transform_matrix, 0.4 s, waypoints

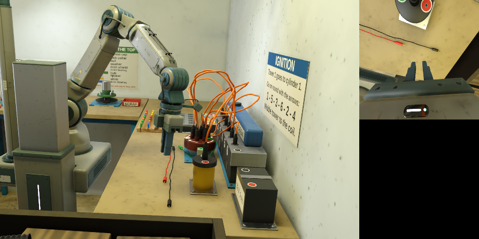R -170 -405 149, -5 8 -100, -88 -47 1, 17. Base. Camera -1146 -524 512, 96 8 -26, 9 -99 4
matrix: 0.466 -0.883 -0.047 -0.170 -0.880 -0.469 0.075 -0.405 -0.089 0.006 -0.996 0.149; gripper: 0.017
base: 0.000 0.000 0.000

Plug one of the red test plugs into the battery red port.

matrix: 0.715 -0.649 -0.259 -0.111 -0.616 -0.760 0.207 -0.382 -0.331 0.012 -0.944 0.139
base: 0.000 0.000 -0.001
